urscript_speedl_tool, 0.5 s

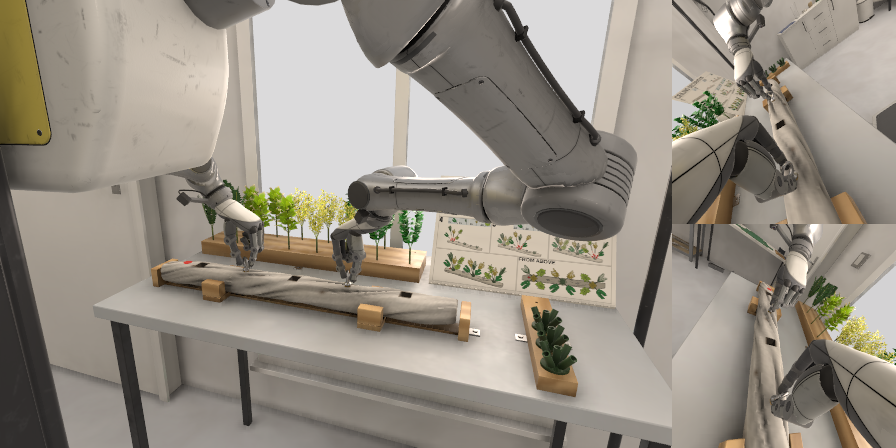R 25 344 807, 0 100 -2, -68 1 73, 3, tips 16 36 135, 17 64 136, 7 47 80, -11 43 71. L -222 346 896, -1 100 1, -97 -2 23, 3, tips 16 -36 135, 17 -65 136, 7 -47 80, -11 -44 72. Base. Camera 397, 0 27 96, 100 0 0

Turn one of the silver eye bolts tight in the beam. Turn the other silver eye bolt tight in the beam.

speedl(in_tool([-0.003, 0.000, -0.001, -0.01, 0.00, 2.04]), a=5) # right
rq_move(254) # right
set_thumb([0.001, 0.003, 0.000]) # right
set_index([0.000, 0.000, 0.000]) # right
set_middle([0.000, 0.000, 0.000]) # right
set_ring([0.000, 0.000, 0.000]) # right
speedl(in_tool([0.001, -0.001, -0.002, 0.01, -0.01, 2.04]), a=5) # left
rq_move(255) # left
set_thumb([0.000, -0.004, -0.003]) # left
set_index([0.000, 0.002, -0.001]) # left
set_middle([0.000, 0.000, 0.000]) # left
set_ring([0.000, 0.000, 0.000]) # left
set_base([0.000, 0.000, 0.000])
